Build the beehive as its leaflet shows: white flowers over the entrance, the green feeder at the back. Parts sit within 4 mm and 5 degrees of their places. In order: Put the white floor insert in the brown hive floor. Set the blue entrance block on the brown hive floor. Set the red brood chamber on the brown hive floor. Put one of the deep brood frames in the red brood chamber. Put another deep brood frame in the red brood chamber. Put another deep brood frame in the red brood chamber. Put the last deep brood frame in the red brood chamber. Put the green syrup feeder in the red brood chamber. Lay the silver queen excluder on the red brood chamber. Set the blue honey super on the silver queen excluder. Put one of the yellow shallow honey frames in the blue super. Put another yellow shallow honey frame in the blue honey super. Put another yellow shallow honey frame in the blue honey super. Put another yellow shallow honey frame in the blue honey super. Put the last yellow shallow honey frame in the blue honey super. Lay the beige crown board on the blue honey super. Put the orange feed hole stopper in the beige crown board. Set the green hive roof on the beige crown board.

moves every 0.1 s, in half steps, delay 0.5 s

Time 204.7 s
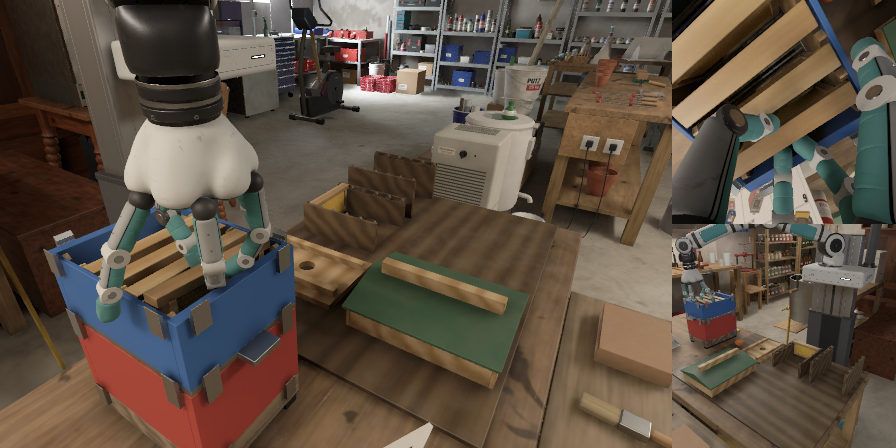C528 R471554331499600509585506448019t500480646i589471645m510513646r490512645l411471645e440459417

R512458563t500502501i513496492r500501501l487496492
R516478586497500501500i516494489l487496492
R517500599i513496491m500501500r500501501l488496492
R518510605498502499500i512496491l491497494
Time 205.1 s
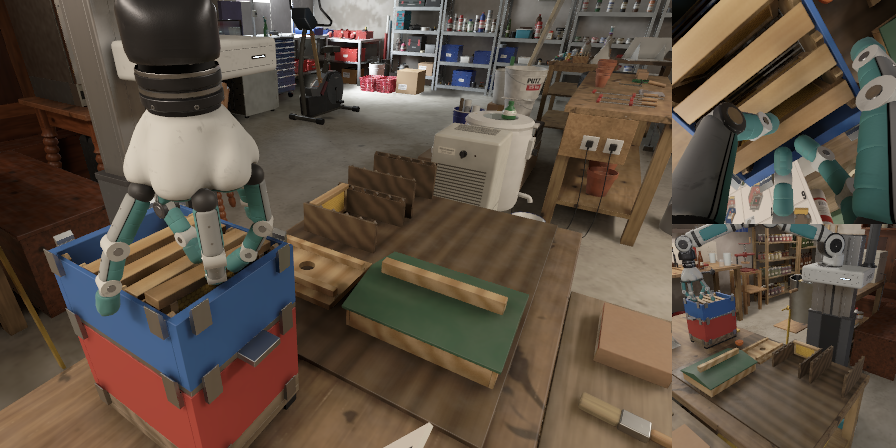C528 R472551331499600509585506448023t500478645i589471645m512515646r489514645l411471645e440457417

R519512603t500499501i507498494m500501500l492497494
R518514602498500499500i504498496l493498494
R519516603i502499498
R519516603498500499500
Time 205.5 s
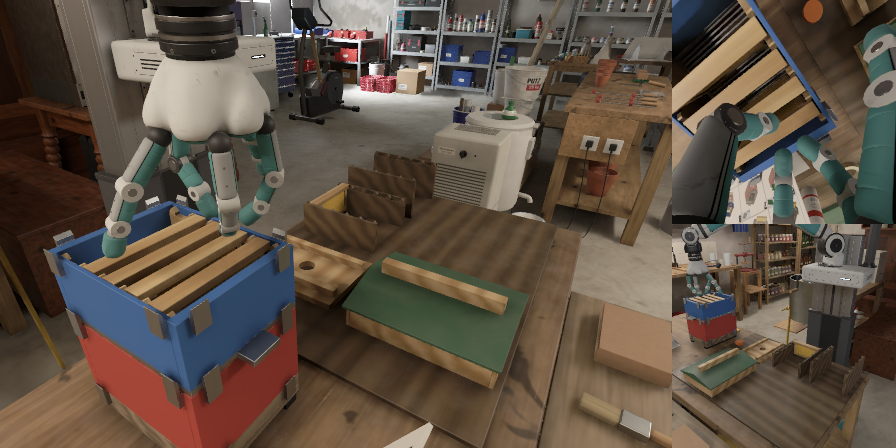C528 R474544343499600508585505448025t500479646i600468639m513516647r488516646l401468639e440442426

R518516602
R518520602
R517526599498500499500
R518532597
